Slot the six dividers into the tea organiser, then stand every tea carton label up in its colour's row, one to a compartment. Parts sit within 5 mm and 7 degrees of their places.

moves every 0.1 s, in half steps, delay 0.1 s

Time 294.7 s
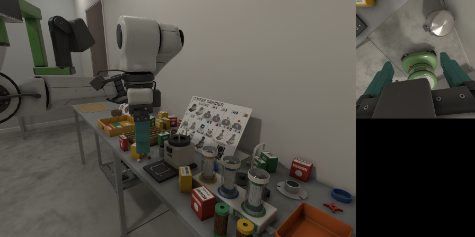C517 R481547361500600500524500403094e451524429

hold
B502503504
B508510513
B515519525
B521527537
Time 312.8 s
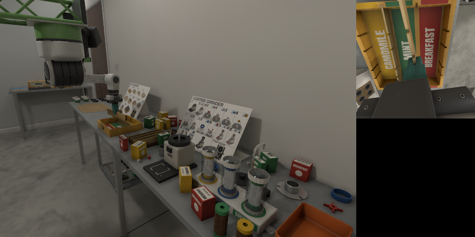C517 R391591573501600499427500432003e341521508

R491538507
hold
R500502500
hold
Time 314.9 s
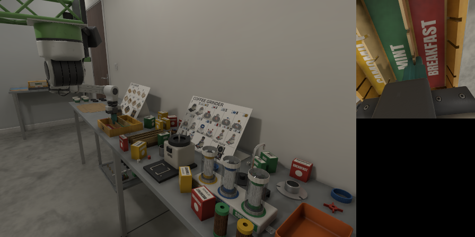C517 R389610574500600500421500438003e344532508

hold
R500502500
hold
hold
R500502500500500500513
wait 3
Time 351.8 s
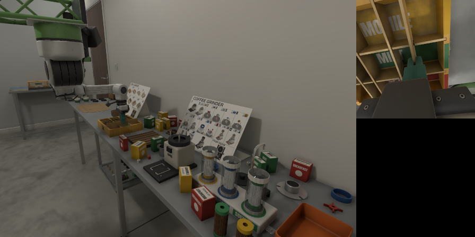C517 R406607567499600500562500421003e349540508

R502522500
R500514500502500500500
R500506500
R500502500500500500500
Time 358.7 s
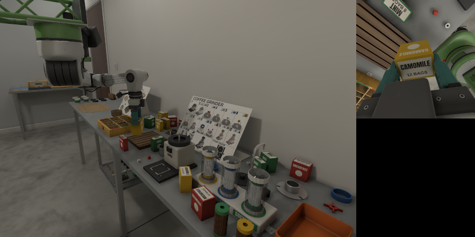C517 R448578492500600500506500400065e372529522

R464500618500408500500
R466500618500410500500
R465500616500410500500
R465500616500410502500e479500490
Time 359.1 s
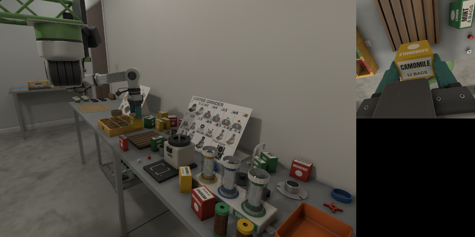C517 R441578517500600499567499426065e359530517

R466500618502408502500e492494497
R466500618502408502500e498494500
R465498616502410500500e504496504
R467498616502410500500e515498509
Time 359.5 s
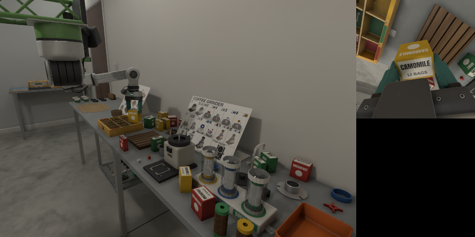C517 R433578542500600499599500484065e356530516

R467500614502412500500e521496512
R471502607502418500500e528492515
R478510581502438500500e523496512
R487518552502460502500e519500508
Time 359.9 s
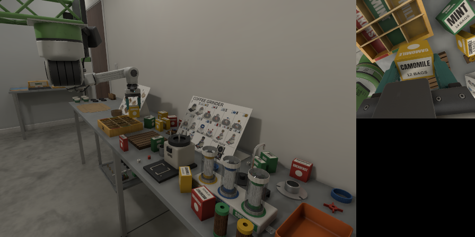C517 R426578566500600499589500546065e360529518

R494514525502482502500
hold
hold
hold
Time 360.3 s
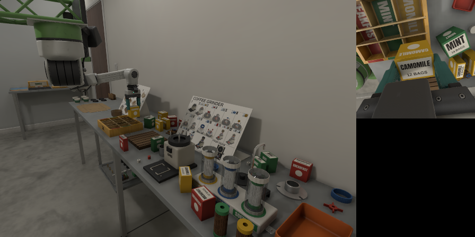C517 R425581573500600500579500562065e363529519

R502526500
R502552500
R502560498
R500550500
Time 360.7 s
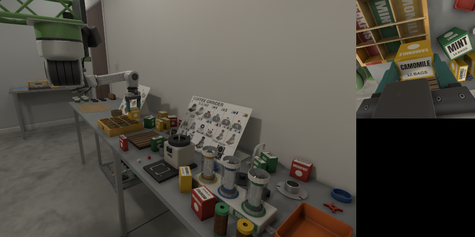C517 R425587573500600500579500562065e363532519

R500552500
R500556500e503524494
R500552498e503522494
R500540500e501518494
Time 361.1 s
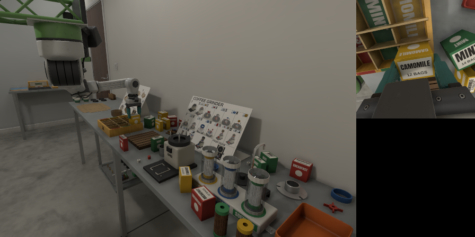C517 R425598573500600500579500561065e364538517

R500522500e502510496
R500508500
hold
hold
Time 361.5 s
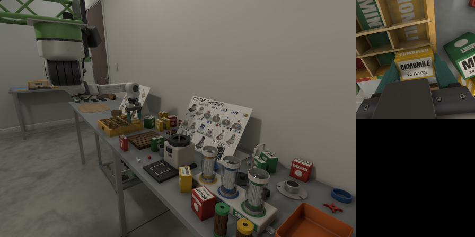C517 R425604573500600500579500561065e365540517

R500500498500500500510
hold
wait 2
R500500500
hold
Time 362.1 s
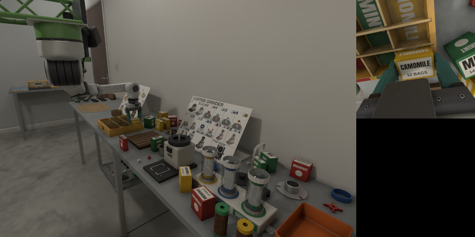C517 R425604573500600500579500561075e365540516

hold
hold
R500470500500500500465
R499444490
R501442450
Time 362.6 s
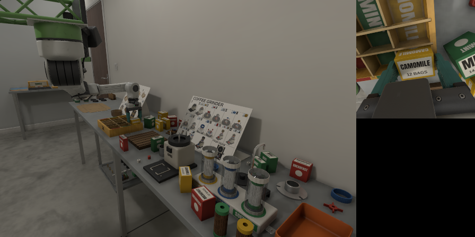C517 R425602573500600500579500561075e365540517

R505462405500502500500e447500475
R506482377e442512466
R504494365500504500500e448522461
R506500361e456528460
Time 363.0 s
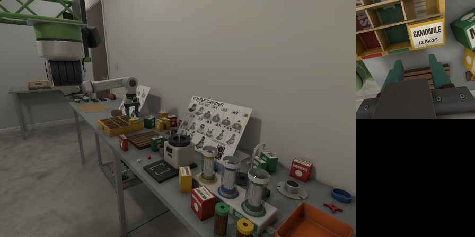C517 R425593556500600501579500561048e355539513

R506500359498502500500e464528463
R506500361498502500500e471516473
R506500361498504500500e474494484
R506500363e483496490
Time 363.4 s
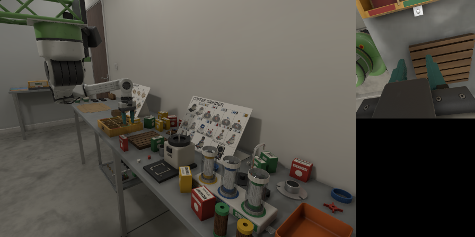C517 R426593527500600501581499559040e347544505

R507500369496502500500e490486501
R505502393e501486508
R503500425498502500500e505494506
R502500460
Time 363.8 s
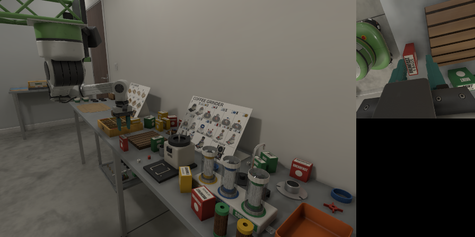C517 R427593501500600501582500558040e345541505

hold
hold
hold
R502526498500498500500
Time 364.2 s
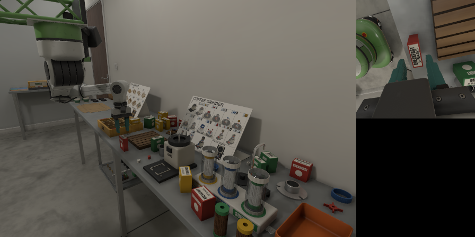C517 R427593496500600500582500557040e345541505

R502552496500496500500
R502560496
R500552500
R500532500
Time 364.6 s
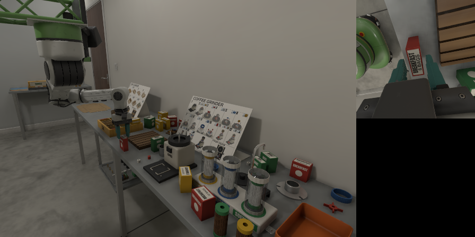C517 R427603496500600500581500559040e345546502

hold
R500500500
R500498500500500500483
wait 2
R500500500
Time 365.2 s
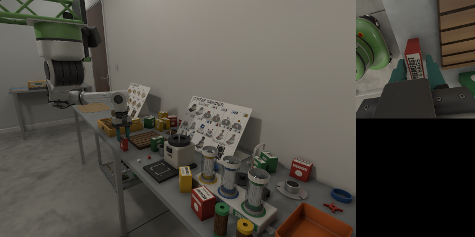C517 R427606496500600500581500558040e345548501

hold
hold
hold
hold
R500470500
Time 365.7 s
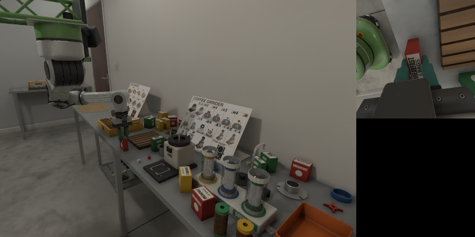C517 R427606496500600500581500558025e345548501

R500438500500500500497e504470520
R498410502e503448530
R495398509500504500500e498412538
R477402532500518500500e478400520
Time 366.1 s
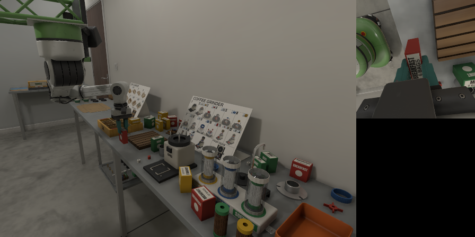C517 R427592496500600500581500558025e345542505

R458422561500532500500e455414490
R441456588500546500500e442440466
R430484606500556500500
R425498612500560500500
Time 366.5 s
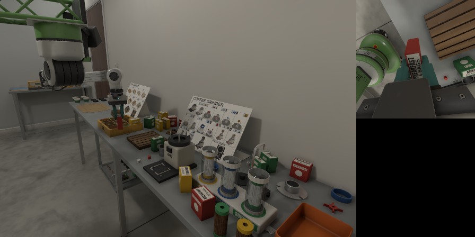C517 R418578511500600500594500535025e337525504

R425500612500560500500
R425500614500560500500e476476478
R425500614502562500500e487474489
R423500614502562500500
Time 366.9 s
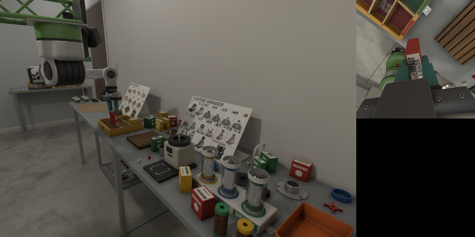C517 R402578535501600499600499493025e329520497

R423500614502560500500
R425500614502560502500
R427500612502562502500
R429500612502560500500
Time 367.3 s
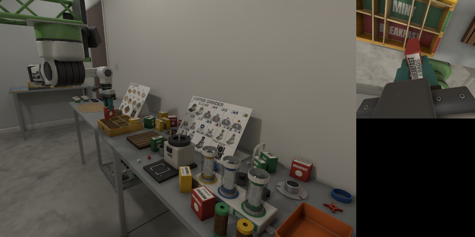C517 R386578559500600500587500451025e329518498

R432502605502556500500
R450512579502542502500
R469520549500528502500
R486516523500514502500
